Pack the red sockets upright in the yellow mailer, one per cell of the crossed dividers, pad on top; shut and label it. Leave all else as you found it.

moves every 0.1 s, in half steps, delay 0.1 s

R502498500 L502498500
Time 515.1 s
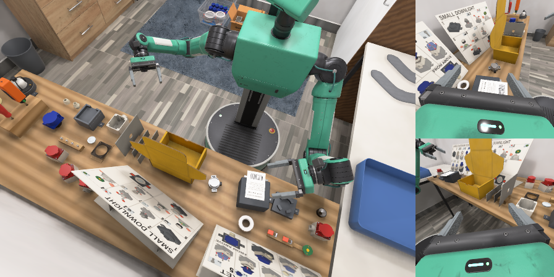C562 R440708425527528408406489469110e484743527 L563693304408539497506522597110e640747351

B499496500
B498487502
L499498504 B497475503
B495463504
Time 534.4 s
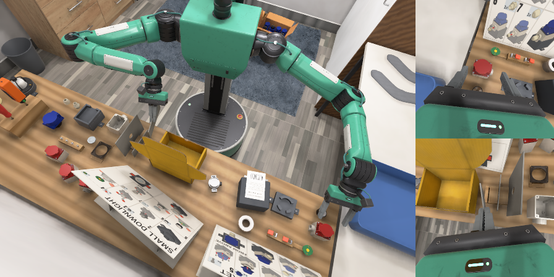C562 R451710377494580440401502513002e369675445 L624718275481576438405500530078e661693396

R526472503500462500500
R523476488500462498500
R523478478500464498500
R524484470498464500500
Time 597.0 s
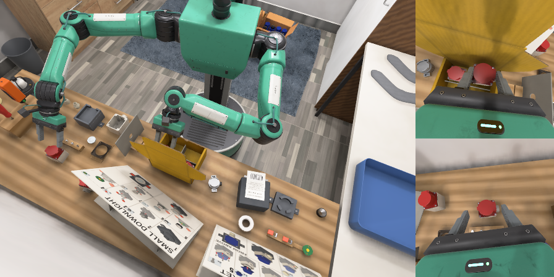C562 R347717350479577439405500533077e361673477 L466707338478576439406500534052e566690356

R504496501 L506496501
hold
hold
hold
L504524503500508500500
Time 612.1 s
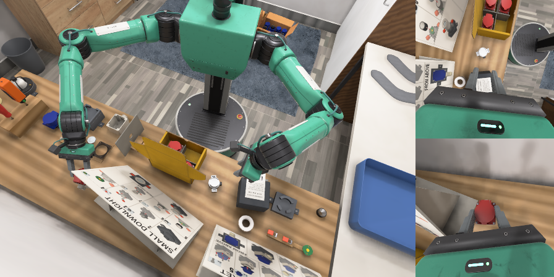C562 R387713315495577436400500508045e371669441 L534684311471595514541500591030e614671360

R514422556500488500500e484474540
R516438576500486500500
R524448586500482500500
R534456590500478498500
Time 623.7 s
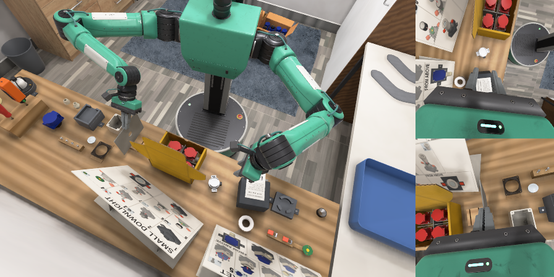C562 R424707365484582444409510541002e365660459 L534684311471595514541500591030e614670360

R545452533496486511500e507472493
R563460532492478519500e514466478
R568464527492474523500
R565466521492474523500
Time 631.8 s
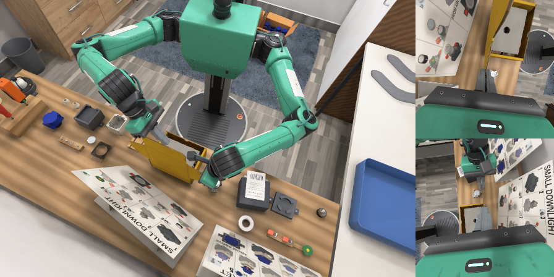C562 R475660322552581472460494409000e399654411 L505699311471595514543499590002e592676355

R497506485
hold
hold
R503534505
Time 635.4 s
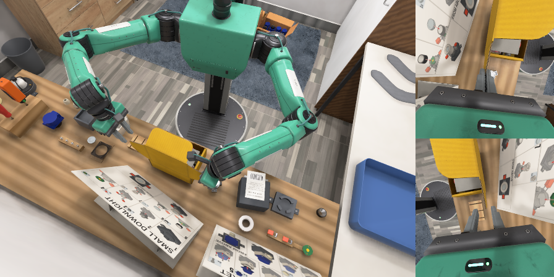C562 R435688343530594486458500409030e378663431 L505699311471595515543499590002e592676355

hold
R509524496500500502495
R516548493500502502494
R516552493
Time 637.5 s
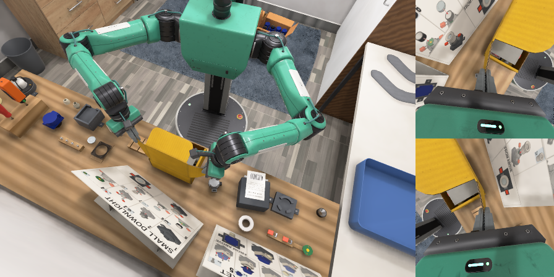C562 R441699346522594475428499431002e376666433 L506700316468595503508499600002e601677356

R518498512500536502500 L497502524502462500500
R519498510500538502500 L496502524502462498500
R520498510500538500500 L496502524502464498500e504490501
R521496508500536500500 L494502521502464500500
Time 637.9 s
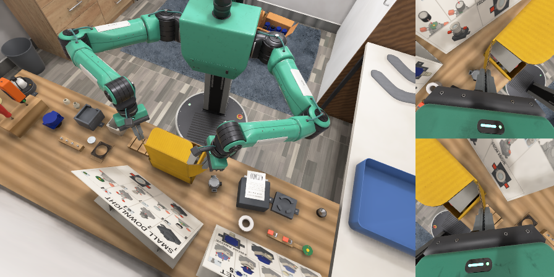C562 R444699348515594470411499454002e376663434 L506700320469595494479500598002e604677357

R521496508500536502500 L494502521502462500500
R521498506498536502500 L492502521502462498500
R522498504498536500500 L490500520502464498500
R522496502500536500500 L488500520502464498500
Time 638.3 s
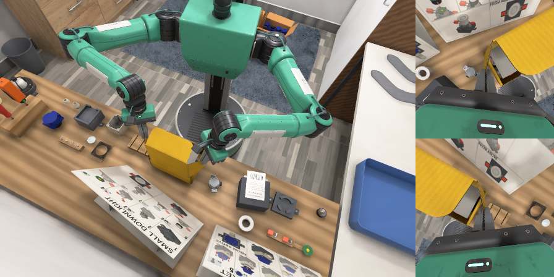C562 R448699350506594467402499481002e378661432 L504700324472595485452500588002e605675357

R522496502500536502500e523480474 L488502520500462500500
R524498503498536502500 L488502520500464502500
R524498503496536501500 L486502520500464502500
R524500503493536503500 L486504520498464502500
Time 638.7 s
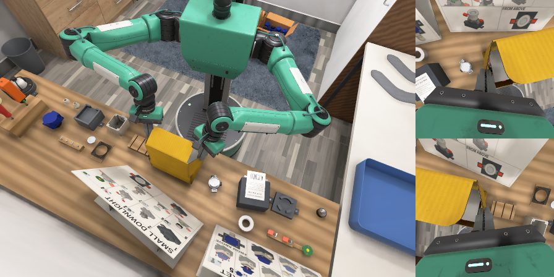C562 R453699350497594466400500509002e382657427 L502700328477594477429500571002e603673356

R524502503491534504500 L486506520495466503500
R524504504487532504500 L490508522491468506500
R523506506483530505500 L491510525486470510500
R522512512478524508500 L495516528481476513500
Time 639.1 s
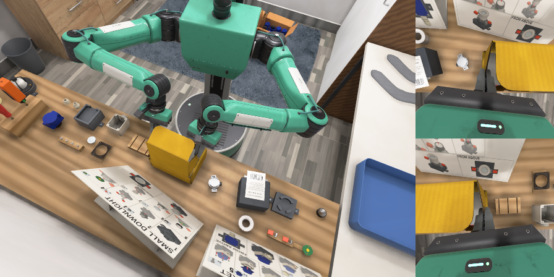C562 R457700351485591461406500535002e387655422 L500701332481592465413501550002e600672356

R521516516473516511500 L501520529477484516500
R519520520469508512500e512498488 L505524527472492517500
R516522521467502514500 L507528526468496516500
R514526521466498516500 L508530524466500516500
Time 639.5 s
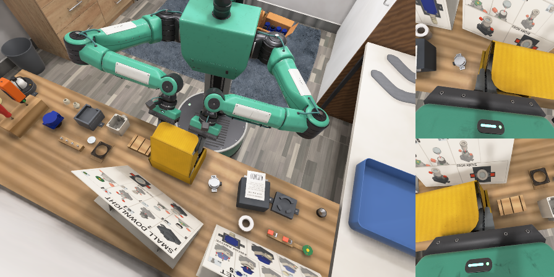C562 R461704354473579445411502546002e390654419 L500706337476580445408499539002e603676356

R512528521468498516500 L508532524468502516500
R511530518468498516500 L508534522468502516500e523538508
R511528516470498517500 L506534520468502516500e521538508
R508522512477498512500 L505526515475502512500
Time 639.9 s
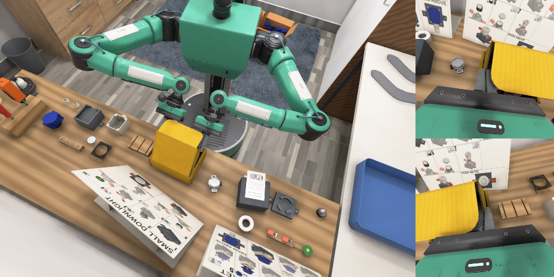C562 R462711358465559427411502545002e393657415 L502712341467559426408498539002e608683358

R507516507484498507500e517510483 L502518511484502507500
R505514505486498508500e519496483 L500516508489502506500
R505512505488500508500e521490484 L496516511489502506500e494464497
R505510505489498506500e523488486 L500516510489502504500e480392486
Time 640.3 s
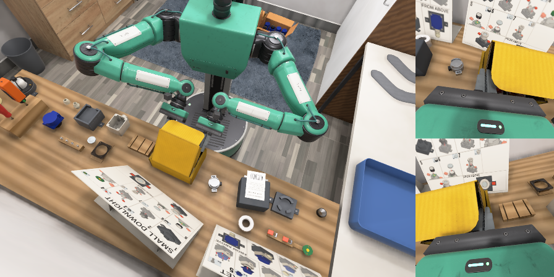C562 R463715360461546420411503545002e397659411 L502716342464546419408497539002e610690359

R504504503493498503500 L503510507494502501500e485402491
hold
hold
hold
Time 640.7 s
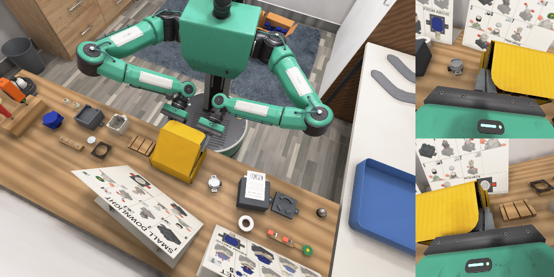C562 R463716360461542418411503545002e400657409 L503718343463541417408497540002e608674358

R504498503502498502514e504490499 L499502504
R504494509e513476498
R510480534e523452498
R507470558e524432504
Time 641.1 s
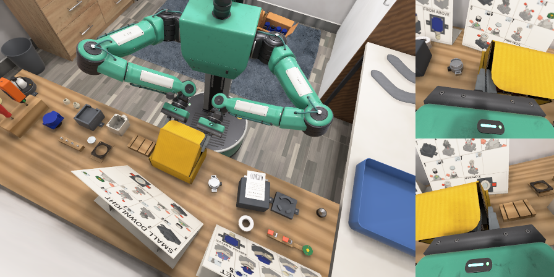C562 R464716362461542418410502544016e401655409 L503718343463541417408498540002e607674358

R476468552502496500500e483440537
R439468529504492501500e428458578
R431450497508482500500e397474615
R446434471512474500505
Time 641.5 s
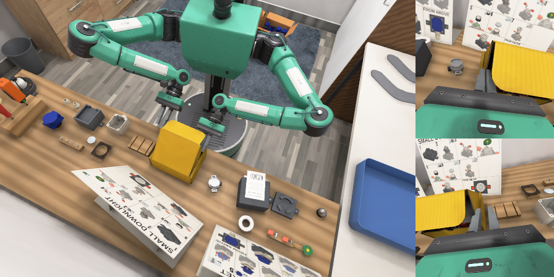C562 R457709370465544417408501539016e397643417 L503718343463541417408498540002e607674358

R464432465514468501500
R478438465516466501516
R489448471516464501500
R499460475514464501512e476490565
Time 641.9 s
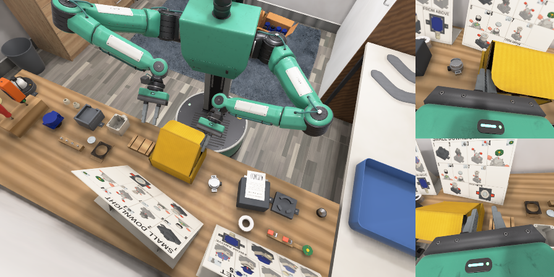C562 R450695362485553417401497516033e379638443 L503718343463542417408498540002e608674358

R508470479514466501500e488488542
R516476481514466501512e495488526
R523484484514464501500e499490514
R527490487514464501512e503490505
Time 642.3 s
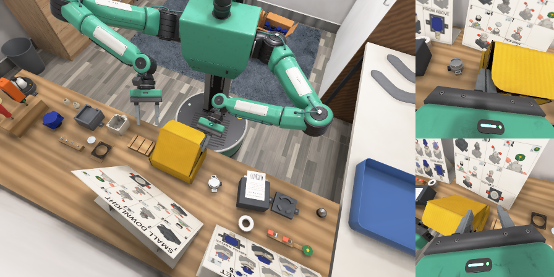C562 R452688357506562421401496489057e375635453 L503718343463542417408498540002e608674358

R532494490514466501500e507490493
R536498491514466501512e511490484
R540502491514464501500e513494476
R542504494514464503512
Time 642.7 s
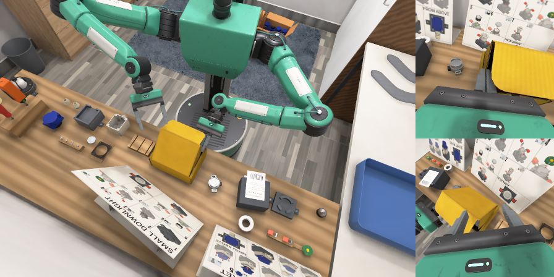C562 R459688355525570433407498463081e377632453 L503718343463542417408498540002e607674358

R542506494514464503500
R544508494514464501503
R544508494514466501500
R544508494514466501500
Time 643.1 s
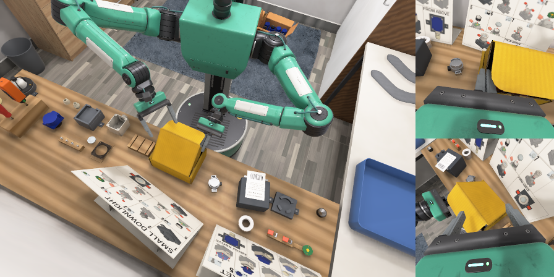C562 R468689353540576449420502440096e380634446 L503718343463542417408498540002e607674357

R542508494514464501500
R542508494514464501500
R542506494514466501500
R540506493514466501500
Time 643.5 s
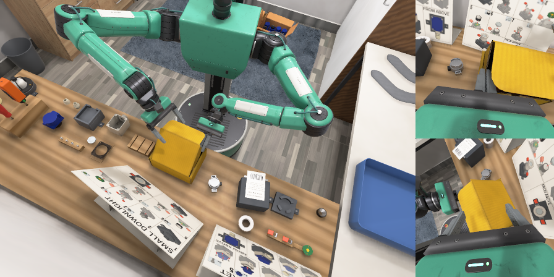C562 R477691351550581470439509422096e384639434 L503718343463542417408498540002e607674358

R538510495514466501500
R533518496512472500500 L500500502502500500514
R521538498506484499500 L501500504
R506554501502494500497e505524483 L504496509
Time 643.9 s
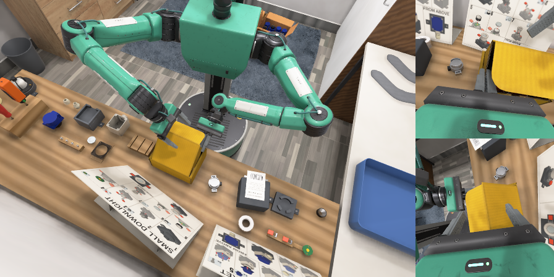C562 R485695350554584490458517411096e390645422 L503718343463542417408498540013e607674357

R500540502 L521480528
R501518504 L538470546
L530478534
R502502502 L510492512
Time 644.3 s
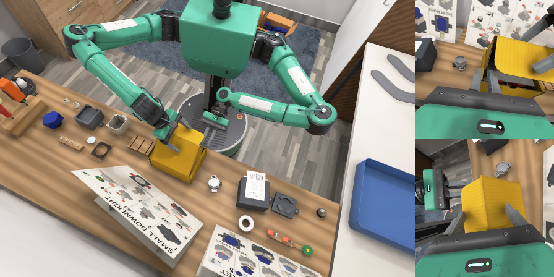C562 R485702349554584491459517410094e391648420 L508714350463542417408497540016e611673358

hold
R500500502
hold
hold
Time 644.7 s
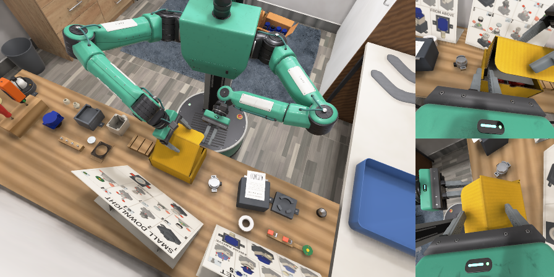C562 R485702349554584491459517411093e391649420 L508714350463542417408497540016e611673359

R502502502500500500496 L532496484502504500500e553490520
R502504502 L558496462504510499500e606480543
L552498451507522497500
L526498448511532496497
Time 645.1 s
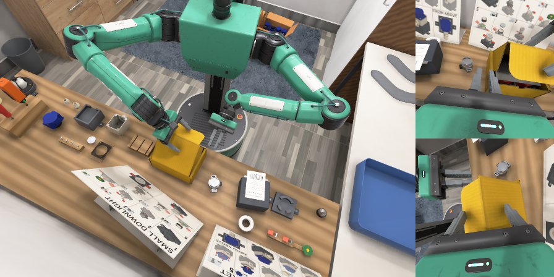C562 R485703349554584490459516410090e391649420 L516714344459544421411497545016e623670363

L506496448513534494500
L493492452513536494500
L484490454513536496500e519462518
L480490457513536496496e497446507
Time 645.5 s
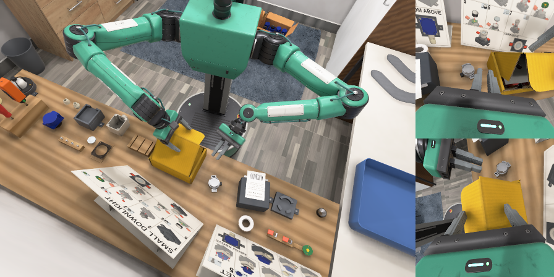C562 R485703349554584490459516410090e391649420 L517714333442553439425495566013e638666373

L473490462513536496500
L468490465513534496500
L469490470511530496500e450438486
L470490474509524496500e462472485
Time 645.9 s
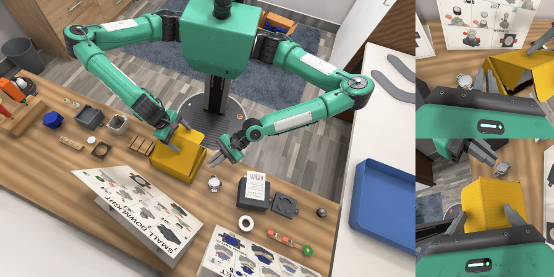C562 R485703349554584491459516410090e391649420 L511712324430560461445489583008e634652373

L470492478509524496500e470520476
L463494479511528496503
R500500502 L457496480513534496492
L455498481513536496500
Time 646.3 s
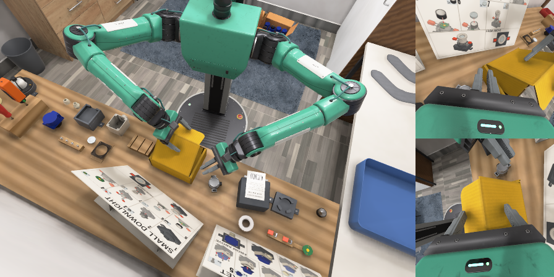C562 R485703349554584491459517410090e391649420 L503711318426565481462483591010e627654368

L454502483513536496500
L454506487513534496500
L455512489511534496500
L457518492511536496500
